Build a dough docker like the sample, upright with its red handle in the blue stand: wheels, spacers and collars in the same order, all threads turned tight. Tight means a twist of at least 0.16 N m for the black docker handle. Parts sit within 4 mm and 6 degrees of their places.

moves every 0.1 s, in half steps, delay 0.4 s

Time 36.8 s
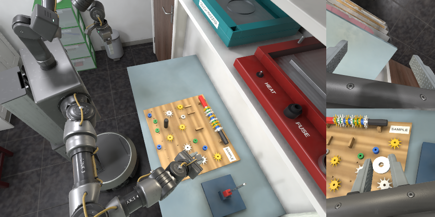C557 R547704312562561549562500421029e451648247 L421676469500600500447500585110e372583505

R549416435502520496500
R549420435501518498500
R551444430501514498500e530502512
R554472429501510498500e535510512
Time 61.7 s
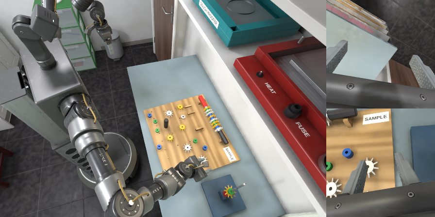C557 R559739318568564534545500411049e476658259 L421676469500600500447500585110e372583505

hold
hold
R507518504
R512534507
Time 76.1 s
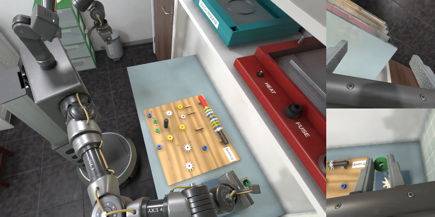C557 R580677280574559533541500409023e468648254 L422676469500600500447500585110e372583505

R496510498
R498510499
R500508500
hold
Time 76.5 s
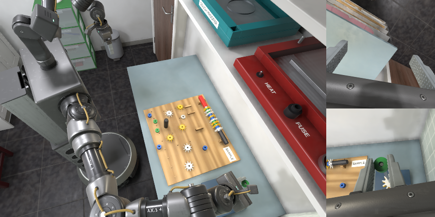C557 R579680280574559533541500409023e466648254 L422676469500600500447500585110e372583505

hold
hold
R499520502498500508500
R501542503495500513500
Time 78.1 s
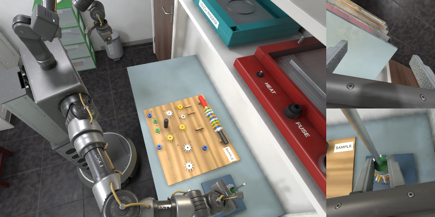C557 R580717280569565532542500409024e471653256 L422676469500600500447500585110e372583505

R487486495
R469474490
R438474485e443466471
R413490489500500500507e427464467
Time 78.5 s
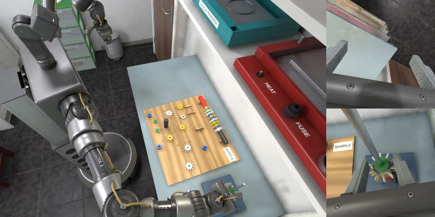C557 R580717280569565532542500409042e471653256 L421676469500600500447500585110e372583505

R413520521500498500500e441476475
R430548558500494500500
R442562578502492501500
R446566580502492501500
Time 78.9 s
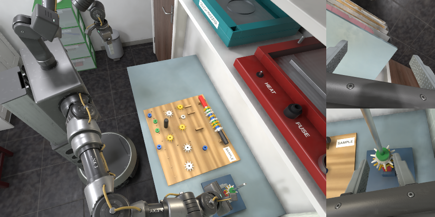C557 R571713278569565532541500409042e465648253 L422676469500600500447500585110e372583505

R445566581500494500500
R443562581500494500500
R443562581500492500500
R444562579500492500500
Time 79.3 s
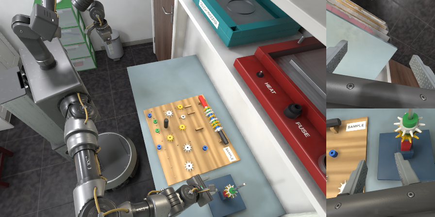C557 R557723290568565534545500411049e457645250 L421676469500600500447500585110e372583505

R450558571500494500500
R460548558500496500500
R475528534
hold
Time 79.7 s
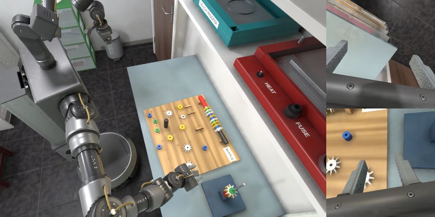C557 R545736306567565537549500413049e461648251 L421676469500600500447500585110e372583505

hold
hold
hold
R507518504
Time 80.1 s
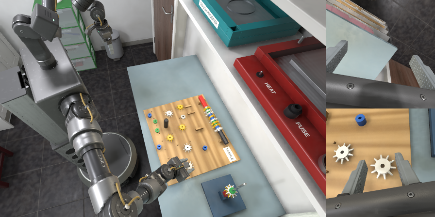C557 R538744316566565539551500414049e467653254 L422676469500600500447500585110e372583505

R511534508
R510540507
R505532503501498498500
R501518503
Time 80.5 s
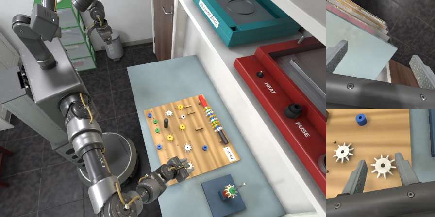C557 R538744316566564539551500414049e467653253 L421676469500600500447500585110e372583505

R500506500500500500500
hold
R499498502500500500460
R499500502500500500460
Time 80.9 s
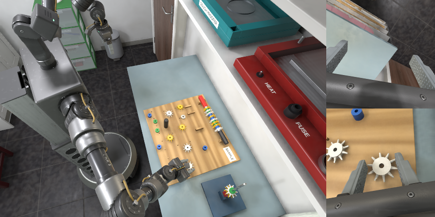C557 R540752317566564540552500414049e472658256 L422676469500600500447500585110e372583505

R500500500500500500460
R500500500500500500466
R498496499
R500478500
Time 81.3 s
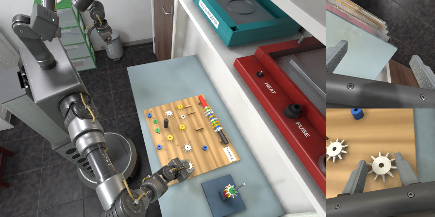C557 R540752318566564540552500414041e472658257 L421676469500600500447500585110e372583505

R504454497
R511430488500502500500e460468476
R522410480501502498500
R534402471501504498500
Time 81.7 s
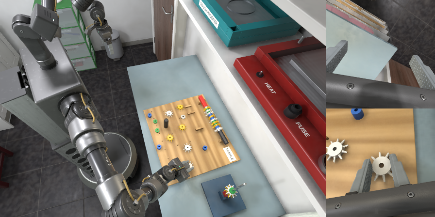C557 R540750318566564540552500414032e471657256 L422676469500600500447500585110e372583505

R538404464501504498500
R542404459501504498500
R543404462501504498500
R543404462502504496500
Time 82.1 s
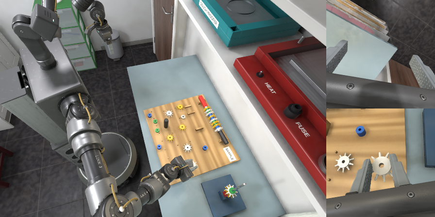C557 R544733314567563539550500413032e463650251 L421676469500600500447500585110e372583505

R543404462502504496500e481492494
R541404461501506498500
R542404464501506498500
R543404462501504498500
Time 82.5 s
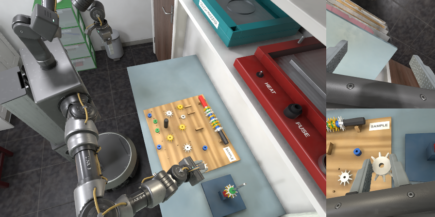C557 R553713306569562537548500412032e456645249 L422676469500600500447500585110e372583505

R543406462502504496500
R543406462502506496500
R543410462
R552434455499504497500
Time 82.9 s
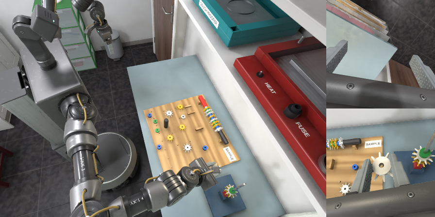C557 R561696299571561536545500411032e454644249 L421676469500600500447500585110e372583504

R558466447
R556496451
R544508460
R525508479
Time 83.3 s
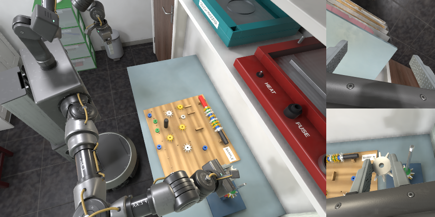C557 R570677290573559534542500409032e458643250 L421676469500600500447500585110e372583505

hold
R498498499
hold
hold
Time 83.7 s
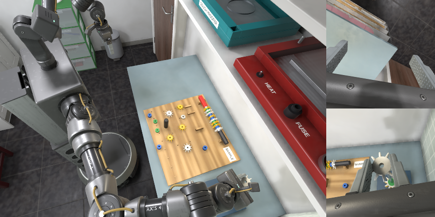C557 R580676281574559534542500409032e466645254 L422676469500600500447500585110e372583505

hold
R500502500
R499504502
R499508502
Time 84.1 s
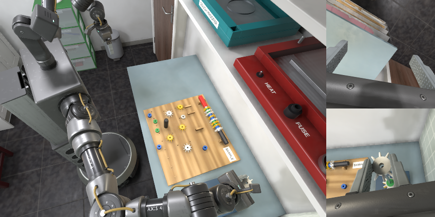C557 R580676281574559533541500409032e467646254 L421676470500600500447500585110e372583505

R497510501
R496510498502500501500
R496510498
R496510498
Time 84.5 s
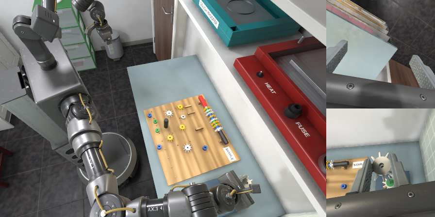C557 R580677281574559533541500409032e467646254 L421676469500600500447500585110e372583505

R497512501
R499512502
hold
R500504500
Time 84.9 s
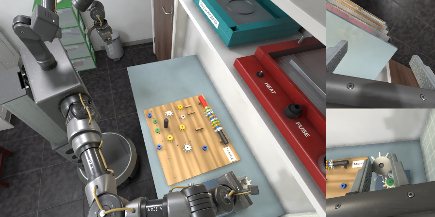C557 R580679280574559534541501409032e466646254 L422676469500600500447500585110e372583505

hold
hold
hold
R500518500496500507500
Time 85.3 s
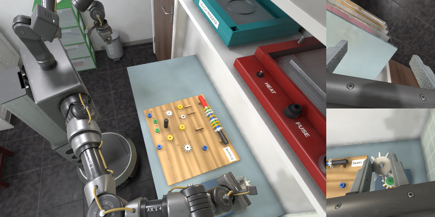C557 R580681280574559534541501409032e466646254 L422676469500600500447500585110e372583505

R502538501493500512500
R504562502494500511500
R502576501497502505500
R502588501
R501592498500500500500
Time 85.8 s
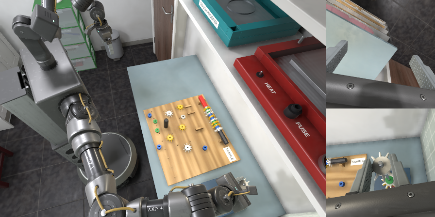C557 R580684280572561533542500409032e467646254 L421676469500600500447500585110e372583505

R500586500
R500570500
R500548500
R500528500500500500517
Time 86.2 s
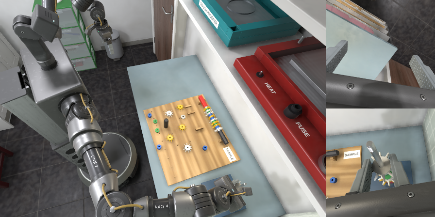C557 R580700281569565531541500409032e469648255 L422676469500600500447500585110e372583505

R498512499
hold
R499500502
R497498501
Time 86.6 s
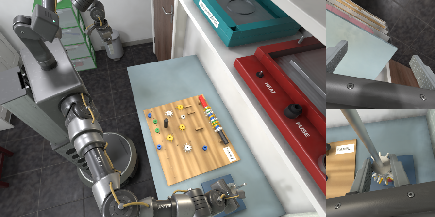C557 R581714280569565532541500409032e471651256 L422676469500600500447500585110e372583505

R488486496
R473474490
R444472486e448468474
R420480493
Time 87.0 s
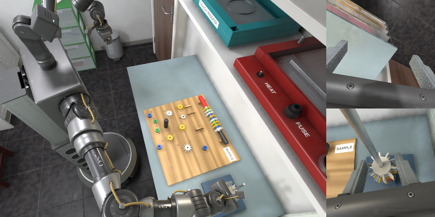C557 R580714281569565532541500409049e471651256 L422676469500600500447500585110e372583505

R423496529
R442514569500500500494
R470532593
R489546596499498502500
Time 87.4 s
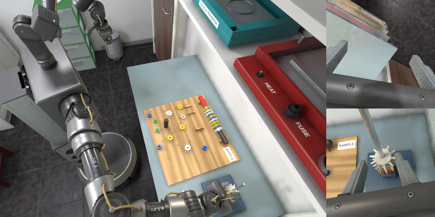C557 R570709279570565531541500409049e461645251 L422676469500600500447500585110e372583505

R499554595
R500554593500498500500
R500556593501498498500
R501556591
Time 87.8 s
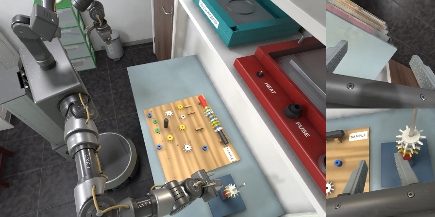C557 R562715295569565531541500409049e461644251 L421677470500600500447500585110e372583505

R502556592
R502556592500498500500
R502556592
R502556590
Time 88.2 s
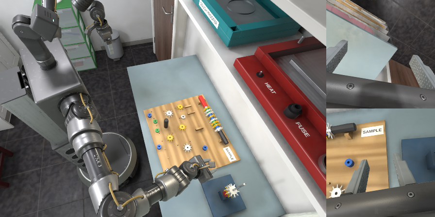C557 R562725312569564532542500409043e468650254 L421676469500600500447500585110e372583505

R502550581
R501540566501498498500
R500522538
R500508513
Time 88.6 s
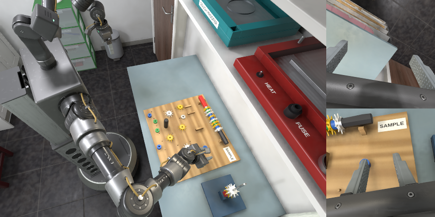C557 R563737331569565533543500410043e479661262 L422676469500600500447500585110e372583505

hold
hold
R498500499
R502506501
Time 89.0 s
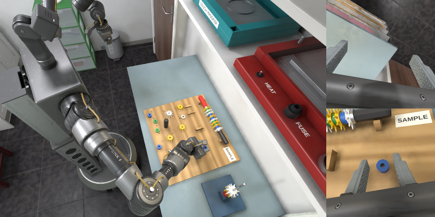C557 R564744342569564534544500410043e486670269 L422677470500600500447500585110e372583505

R505516503
R509526505e511508513
R509528505
R507526504
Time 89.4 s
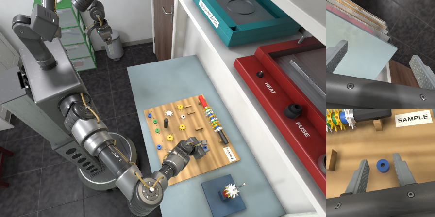C557 R564744342569564534544500410043e487670269 L421676469500600500447500585110e372583505

R500524500499500502500
R498516499
R499506502
hold
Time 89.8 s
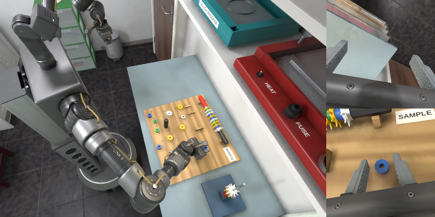C557 R565750343569564534544500410043e489673272 L422676469500600500447500585110e372583505

R500500500
R500500500500500500460
R500500500500500500460
R500500500500500500460
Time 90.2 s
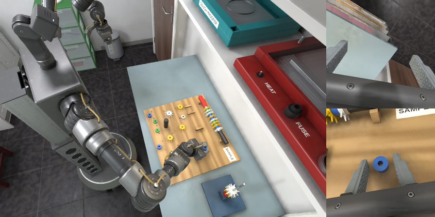C557 R565752343569564534544500410043e489674272 L421676469500600500447500585110e372583505

R500500500500500500464
hold
hold
R500486500
R500464500
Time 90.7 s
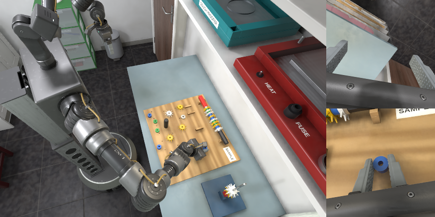C557 R565752343569564534544500410025e489674272 L421676469500600500447500585110e372583505

R502436488
R506416467501500498500
R511404449501502498500
R514402440501502498500
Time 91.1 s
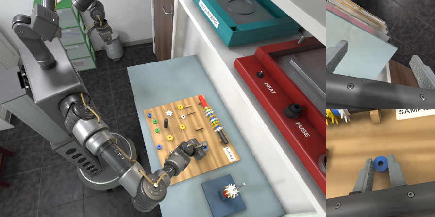C557 R565749343569564534544500410025e489673272 L422676469500600500447500585110e372583505

R517404434
R517408434501500498500
R517408434502500496500
R516406433
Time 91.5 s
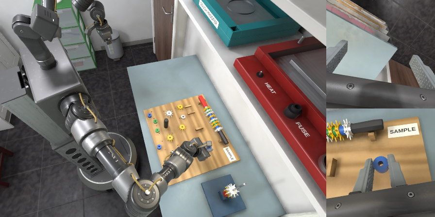C557 R567733336570564533543500410025e485665266 L421676469500600500447500585110e372583505

R516404433501502498500
R516404433501502498500
R518406433501502498500
R518406433502502496500
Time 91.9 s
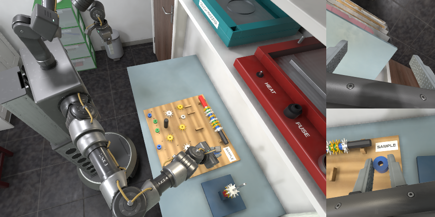C557 R570714322571562534543500410025e476656259 L422676469500600500447500585110e372583505

R517408434
R516404433
R517422430501500498500e505502503
R519450422e505504503
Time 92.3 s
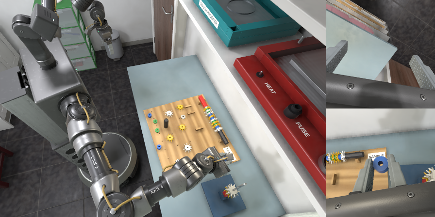C557 R574694308572561534542501409025e469651255 L421676469500600500447500585110e372583505

R520478420499502497500e505502503
R517502430
R512510452
hold
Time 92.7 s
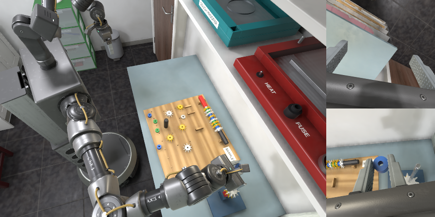C557 R578676291573559534542501409025e468649254 L421677470500600500447500585110e372583505

hold
R499498502
hold
hold
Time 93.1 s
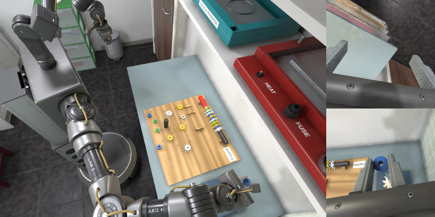C557 R580677281574559533541500409025e468649255 L422676469500600500447500585110e372583505

R500502500
R498504499
R497508501
R497510501
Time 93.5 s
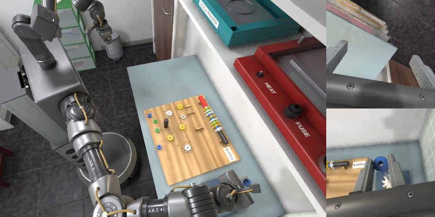C557 R580676281574559533541500409025e468649255 L421676469500600500447500585110e372583505

R498510499
R496510498
R496510498
R498510499
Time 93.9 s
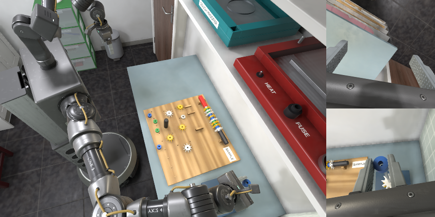C557 R580678281574559533541500409025e468649254 L421676469500600500447500585110e372583505

R497512501
R499510502
R500506500
hold
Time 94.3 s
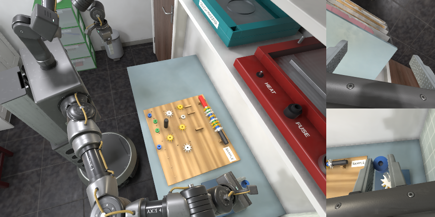C557 R579680280574559533541500409025e467649254 L421676469500600500447500585110e372583505

hold
hold
R499518502499500506500
R502536501495500513500
